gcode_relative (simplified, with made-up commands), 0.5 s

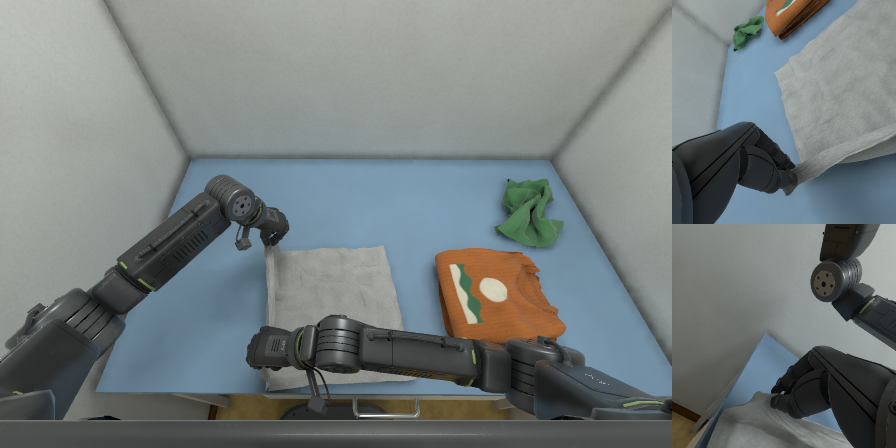R 237 141 888, 0 30 -95, 14 94 30, 0, tips 12 32 105, 18 41 105, 2 40 106, -11 38 102, -23 39 92. L 507 157 887, 0 30 -95, -41 87 27, 0, tips 12 -31 105, 16 -44 106, 4 -43 106, -10 -39 102, -23 -40 92. Base. Head 0 54. Camera 126 1 1499, 58 0 -82, 0 -100 0

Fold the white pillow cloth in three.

T1 G91 G1 X3.5 Y-52.2 Z-10.1 A8.1 B-0.1 C0.0 S0.0
T2 G91 G1 X4.6 Y-48.3 Z-8.9 A7.9 B0.0 C0.1 S0.0
